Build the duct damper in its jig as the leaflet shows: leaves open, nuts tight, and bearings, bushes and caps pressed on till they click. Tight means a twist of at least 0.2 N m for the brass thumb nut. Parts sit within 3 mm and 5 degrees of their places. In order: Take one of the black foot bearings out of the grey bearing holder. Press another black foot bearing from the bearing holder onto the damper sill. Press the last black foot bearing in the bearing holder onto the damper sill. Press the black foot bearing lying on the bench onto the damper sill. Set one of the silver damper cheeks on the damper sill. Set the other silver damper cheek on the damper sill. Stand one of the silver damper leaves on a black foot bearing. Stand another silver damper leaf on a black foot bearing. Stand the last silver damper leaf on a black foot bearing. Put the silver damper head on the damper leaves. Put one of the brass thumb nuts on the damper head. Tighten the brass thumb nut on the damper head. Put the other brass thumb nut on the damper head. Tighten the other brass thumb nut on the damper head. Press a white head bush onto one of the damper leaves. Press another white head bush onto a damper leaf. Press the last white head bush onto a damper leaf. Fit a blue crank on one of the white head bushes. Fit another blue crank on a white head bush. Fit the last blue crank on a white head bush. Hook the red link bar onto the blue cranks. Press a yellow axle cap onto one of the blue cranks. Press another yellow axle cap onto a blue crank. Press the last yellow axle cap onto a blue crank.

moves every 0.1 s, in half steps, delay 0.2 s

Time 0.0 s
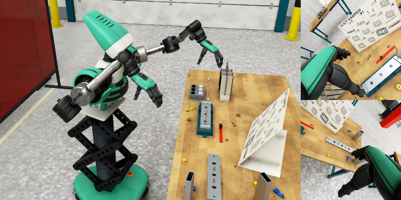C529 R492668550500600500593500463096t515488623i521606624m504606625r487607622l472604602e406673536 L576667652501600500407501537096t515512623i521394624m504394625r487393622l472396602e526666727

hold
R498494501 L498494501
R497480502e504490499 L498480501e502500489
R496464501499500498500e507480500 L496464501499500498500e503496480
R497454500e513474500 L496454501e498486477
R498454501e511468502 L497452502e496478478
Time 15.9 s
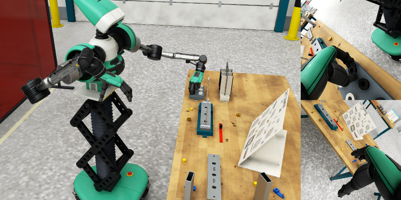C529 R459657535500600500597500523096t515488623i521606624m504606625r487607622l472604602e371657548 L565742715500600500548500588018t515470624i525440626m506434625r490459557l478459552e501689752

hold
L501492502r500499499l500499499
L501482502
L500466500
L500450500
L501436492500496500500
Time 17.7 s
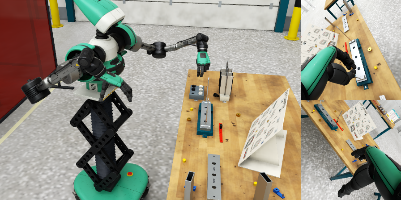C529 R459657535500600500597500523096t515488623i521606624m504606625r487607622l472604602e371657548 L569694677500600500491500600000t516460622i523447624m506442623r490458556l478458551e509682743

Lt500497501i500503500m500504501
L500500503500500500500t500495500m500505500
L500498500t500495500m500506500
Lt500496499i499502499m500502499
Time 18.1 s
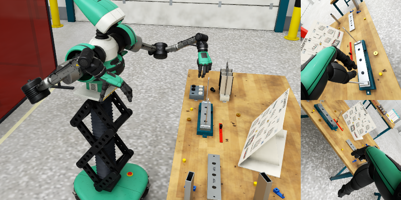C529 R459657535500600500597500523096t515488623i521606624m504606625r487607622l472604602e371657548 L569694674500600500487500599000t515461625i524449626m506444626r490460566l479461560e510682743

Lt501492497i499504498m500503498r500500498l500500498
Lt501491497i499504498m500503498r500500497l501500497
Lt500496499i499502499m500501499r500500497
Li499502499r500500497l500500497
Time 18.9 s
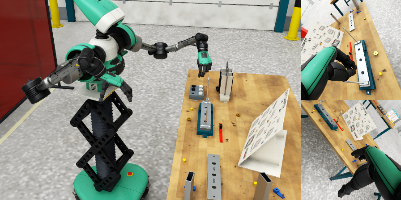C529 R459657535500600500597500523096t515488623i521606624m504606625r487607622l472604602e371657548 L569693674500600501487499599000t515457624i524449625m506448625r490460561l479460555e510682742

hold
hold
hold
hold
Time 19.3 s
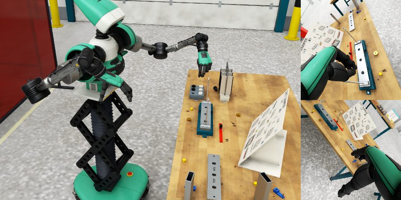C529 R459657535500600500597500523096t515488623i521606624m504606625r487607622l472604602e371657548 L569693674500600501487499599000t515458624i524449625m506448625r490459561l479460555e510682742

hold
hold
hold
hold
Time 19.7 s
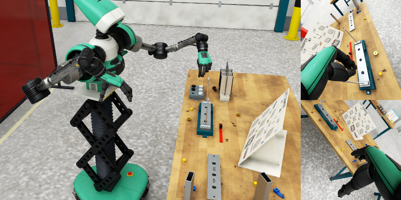C529 R459657535500600500597500523096t515488623i521606624m504606625r487607622l472604602e371657548 L569693674500600501487499599000t515458624i524449625m506448625r490459561l479460555e510682742

Lt500499500i500498501m500502499
Lt500514503i501483504m499509489
Lt500526503i498466503m498514472r500500502l500500501
Lt498545500i496456499m498509459r500500503l500500502
Lt501536498i494469496m501499465r500499503
Lt501527495i495480496m502496482r500500502l500500502
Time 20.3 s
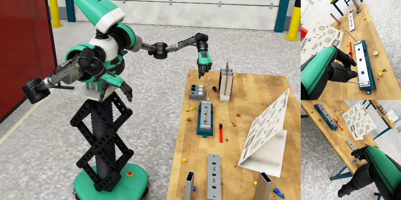C529 R459657535500600500597500523096t515488623i521606624m504606625r487607622l472604602e371657548 L569693674500600501487499599019t515477627i523424630m504461603r490459562l479460556e510682742

Li495488496r500500502l500500502
Lm501498497
Lr500501501
Lm500499498r500501501l500501501
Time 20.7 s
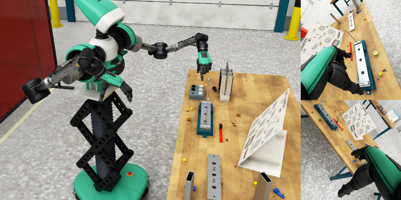C529 R459657535500600500597500523096t515488623i521606624m504606625r487607622l472604602e371657548 L569693674500600501487499599067t515510623i516399625m506458577r490459565l479460558e510682742

hold
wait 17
L500494500
L500484500
L499470498
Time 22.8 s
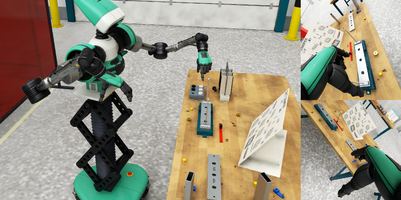C529 R459657535500600500597500523096t515488623i521606624m504606625r487607622l472604602e371657548 L569693674500600501487499599070t515512623i515397624m506456574r490460566l478461560e510682742

L496462498499504498500t500491502i500503501
L490460497498512494500t500486502i500508501
L482462493498520491500t500484501i500512501
L473474488498532484500t500488500
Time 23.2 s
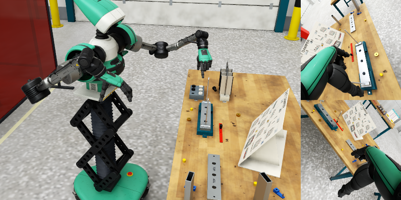C529 R459657535500600500597500523096t515488623i521606624m504606625r487607622l472604602e371657548 L569687673501600500489500599065t515507624i515399625m506456574r490460566l478461560e512680741

L465490484497542480500t500489500i500505499
L457504482495550476500t500487500i500507499
L453510480492556476500t500494500i500509499
L453514480490558477500t500497500i500510500
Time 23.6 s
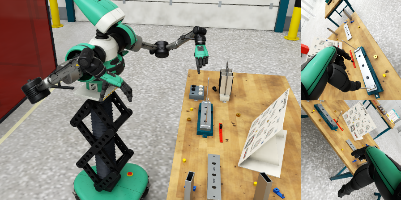C529 R459657535500600500597500523096t515488623i521606624m504606625r487607622l472604602e371657548 L562683670516599495520501598038t515488625i515412626m506456574r490460566l478461560e511680742

L453514480488556477500t500498500i500505500
L454512482483556478500i500505500
L456514481483558480500t500497500i500504500
L457514482481558482500
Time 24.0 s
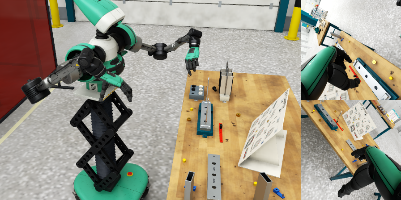C529 R459657535500600500597500523096t515488623i521606624m504606625r487607622l472604602e371657548 L553685665527594481555501584030t515484625i515421626m506456574r490460566l478461560e508685743

L457514482478556484500t500493499i500508499m500500498r500500498l501500498
L457514482478556487500t500499500i500502500m499500500r499500500l501500500
L460514483476556488500i500499500m500500501r500500501
L461514482474556492500m500500501r500500501l500500501
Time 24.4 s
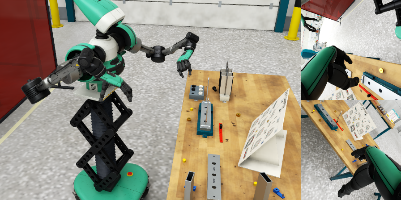C529 R459657535500600500597500523096t515488623i521606624m504606625r487607622l472604602e371657548 L544688660526586456585502553022t515479624i515428625m506456573r490460565l479461559e506690742

L463514480475556494500e501504492
L468512484478548494500e506496495
L476510488482538496500e506494495
L483508490489526498500e506494498
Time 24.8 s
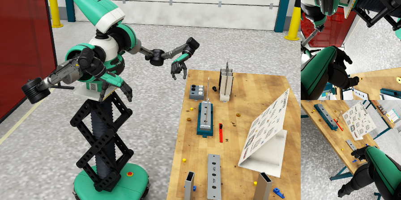C529 R459657535500600500597500523096t515488623i521606624m504606625r487607622l472604602e371657548 L535691656509574434599501515025t515481625i515426625m506457574r490460566l479461560e505692740

L491502494492516499500e506490501
hold
L498500501
hold
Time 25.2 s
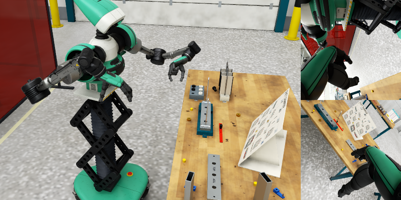C529 R459657535500600500597500523096t515488623i521606624m504606625r487607622l472604602e371657548 L531692654498568427600500497025t515481625i515425625m506457574r490460566l479461560e506691739

hold
hold
B503504502
B507511504
B513520507
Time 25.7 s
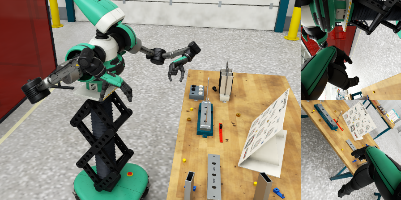C529 R459657535500600500597500523096t515488623i521606624m504606625r487607622l472604602e372657548 L531692654498568427600500497025t515481625i515425625m506457574r490460566l479461560e507691740

B518528510
B522535513
B526542515
L501500502 B530548518
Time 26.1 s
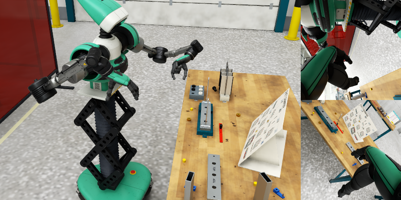C529 R471658542501600500597499526096t515488623i521606624m504606625r487607622l472604602e386657555 L540692663500569427600500500025t515481625i515425625m506457574r490460566l479461560e515691750

B533552519
B534555520
B536558521
B537560522
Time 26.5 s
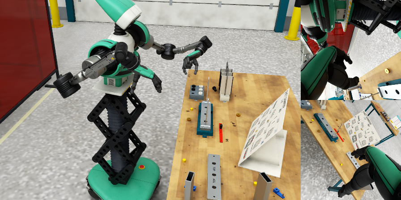C529 R497657560500600500595500531096t515488623i521606624m504606625r487607622l472604602e412657568 L560692684504569427600500505025t515481625i515425625m506457574r490460566l479461560e531691770

B537559522
B536558522
B535555521
B532551519
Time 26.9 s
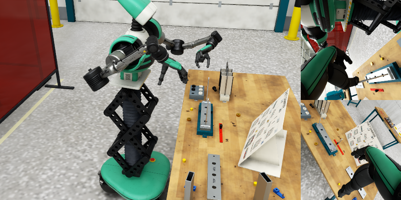C529 R528657583500600500593500537096t515488623i521606624m504606625r487607622l472604602e442657585 L582692711508568428599500512025t515481625i515425625m506457574r490460566l479461560e547691795

B529546517
B526541515
B522534512
B517526509
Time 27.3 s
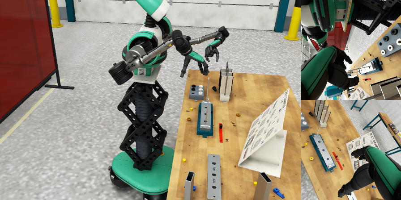C529 R552657604500600500591500542096t515488623i521606624m504606625r487607622l472604602e465657601 L600692735512568428599500517025t515481625i515425625m506457574r490460566l479461560e559691816

B511518507
B506510504
hold
hold
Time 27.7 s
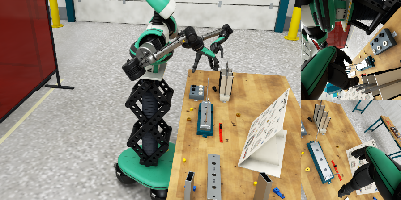C529 R564657615500600500590500544096t515488623i521606624m504606625r487607622l472604602e475657608 L608692747514568428598500520025t515481625i515425625m506457574r490460566l479461560e564691824

hold
hold
hold
hold
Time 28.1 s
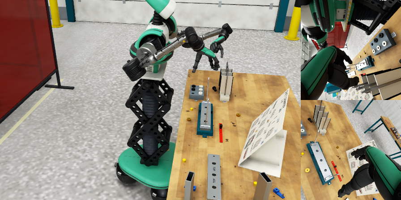C529 R563657614500600500590500544096t515488623i521606624m504606625r487607622l472604602e475657608 L607692746514569429598500520025t515481625i515425625m506457574r490460566l479461560e564691824

hold
hold
L498508497
L498522497
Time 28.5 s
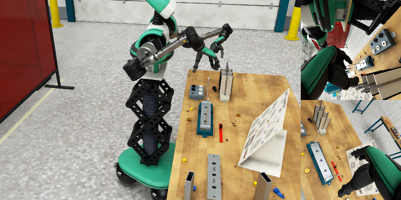C529 R563657614500600500590500544096t515488623i521606624m504606625r487607622l472604602e475657608 L607692746514568429598500520025t515481625i515425625m506457574r490460566l479461560e564691824

L498542497
L498558494
L496580491500502500500
L494596492
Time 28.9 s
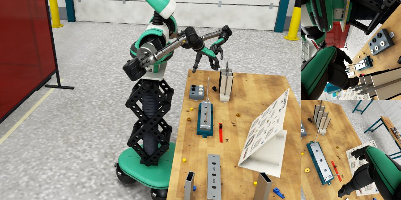C529 R563657614500600500590500544096t515488623i521606624m504606625r487607622l472604602e475657608 L607698746514569429598500520025t515481625i515425625m506457574r490460566l479461560e561694824

L496604495
L498606497
L499604498
L500596500
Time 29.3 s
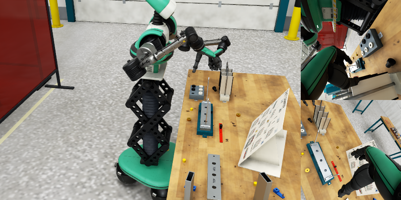C529 R563657614500600500590500544096t515488623i521606624m504606625r487607622l472604602e475657608 L606719744513568428598500519025t515481625i515425625m506457574r490460566l479461560e556700823

L498580501e491512494
L498562501
L498540501
L500524500
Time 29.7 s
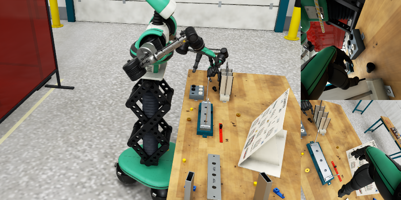C529 R563657614500600500590500544096t515488623i521606624m504606625r487607622l472604602e475657608 L606738744513568428598500518025t515481625i515425625m506457574r490460566l479461560e554703821

L500510500
hold
hold
hold
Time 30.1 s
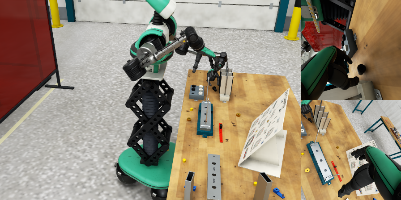C529 R563657614500600500590500544096t515488623i521606624m504606625r487607622l472604602e475657608 L606743744514569428598500519025t515481625i515425625m506457574r490460566l479461560e553704821

L501500502
L502500503
L502500506
L504500509
L506502511
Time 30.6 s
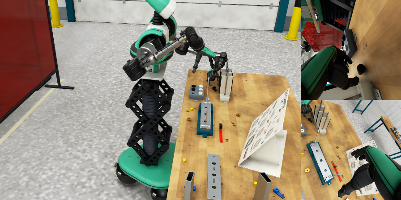C529 R563657614500600500590500544096t515488623i521606624m504606625r487607622l472604602e475657608 L606743745514569429598500519025t515481625i515425625m506457574r490460566l479461560e554704821

L506500511
L503502508
L502506506
L501510502
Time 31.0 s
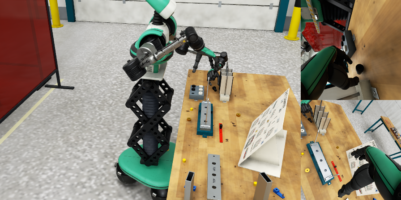C529 R563657614500600500590500544096t515488623i521606624m504606625r487607622l472604602e475657608 L607743747514569428598500519025t515481625i515425625m506457574r490460566l479461560e554704821

L500512500
L500510500
L500510500
L500512500
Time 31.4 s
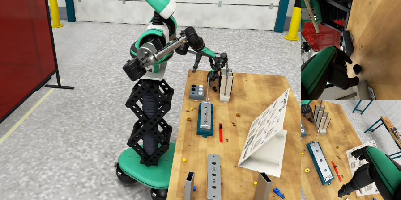C529 R563657614500600500590500544096t515488623i521606624m504606625r487607622l472604602e475657608 L608746747514569428598500519025t515481625i515425625m506457574r490460566l479461560e554704821

L500512500
L500510500
L500508500
hold
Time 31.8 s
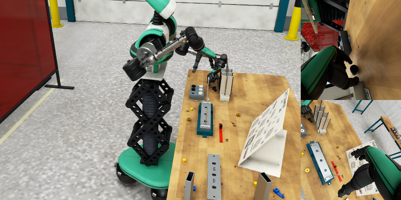C529 R563657614500600500590500544096t515488623i521606624m504606625r487607622l472604602e475657608 L608748747514569428598500519025t515481625i515425625m506457574r490460566l479461560e554704820

hold
Lt500496500i500503500
Lt500494500i500505500
Lt500494500
Lt500495500i500505500
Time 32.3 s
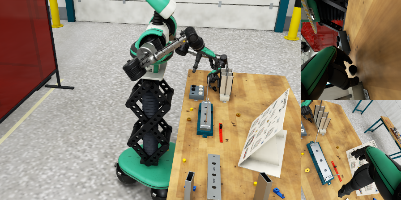C529 R563657614500600500590500544096t515488623i521606624m504606625r487607622l472604602e475657608 L608749747514569429598500519022t515479625i516427625m506457574r490460566l479461560e553705820

Lt500495500i500505500
Lt499496500i499505500
Lt500495500i500505500
Lt500496500i500505500
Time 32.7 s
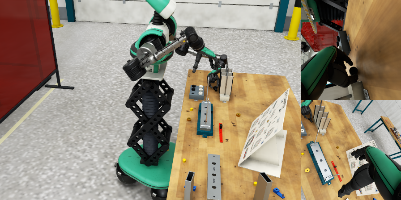C529 R563657614500600500590500544096t515488623i521606624m504606625r487607622l472604602e475657608 L608749747514569429598500519012t515472625i516433626m506457574r490460566l479461560e553705820

Lt500495500i500506500
Lt500495500i501506500
Lt500495500i501506500
Lt500497499i500504499
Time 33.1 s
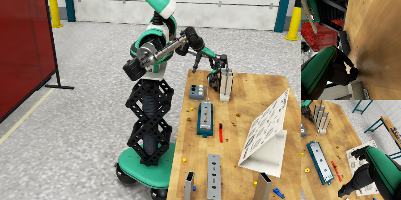C529 R563657614500600500590500544096t515488623i521606624m504606625r487607622l472604602e475657608 L608749747514569429598500519004t515467625i515439626m506457574r490460566l479461560e553705820

Lt501493498i501507498m500500499r500500499l500500499
Lt501489496i502511496m500500497r500500497l501500497
Lt501487496i502512496
Lm500500497r500500497l501499497
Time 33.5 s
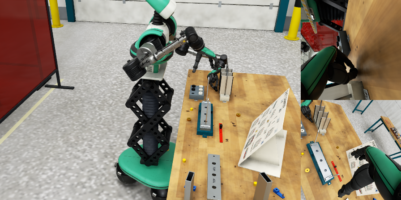C529 R563657614500600500590500544096t515488623i521606624m504606625r487607622l472604602e475657608 L608749747514569429598500519000t515465625i516442626m506456574r490460565l479461559e553705820

Lm500500497r500500497
Lm500500497r500500497l500500498
Lm500500497r500500497l500500498
hold
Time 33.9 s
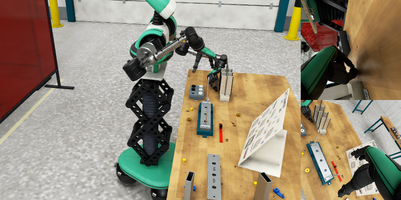C529 R563657614500600500590500544096t515488623i521606624m504606625r487607622l472604602e475657608 L608749747514569429598500519000t515465625i516442626m506456569r490460561l479460555e553705820

Lm500500497r500499497l500499498
hold
Lm500500497l500499498
Lr499499499
hold
Lm500499498r500499499l500499499
